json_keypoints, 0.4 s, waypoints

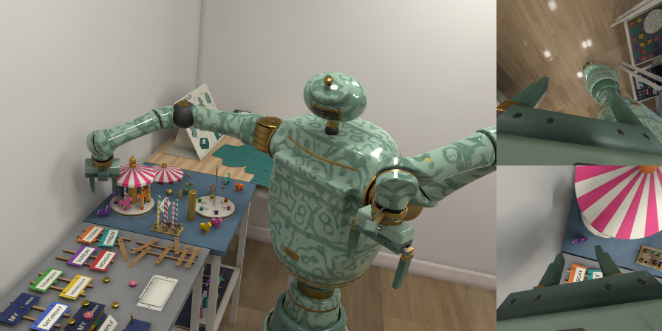R 466 -613 131, -13 -28 -95, -90 43 0, 58. L 300 350 355, 0 0 -100, 0 -100 0, 110. Base. Camera 1086 779 948, -61 -67 -42, -76 64 11
{"right": {"points": [482.1, -579.6, 244.8, 501.1, -629.9, 130.8, 431.1, -596.4, 130.8]}, "left": {"points": [299.7, 349.8, 474.9, 299.8, 284.9, 354.9, 299.7, 414.9, 355.0]}, "base": [0.0, 0.0, 0.000]}

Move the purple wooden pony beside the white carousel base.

{"right": {"points": [479.8, -583.4, 177.3, 499.1, -633.7, 63.3, 429.2, -600.0, 63.0]}, "left": {"points": [299.9, 349.8, 474.8, 299.9, 284.9, 354.8, 299.8, 414.9, 354.9]}, "base": [0.1, 0.0, 0.000]}
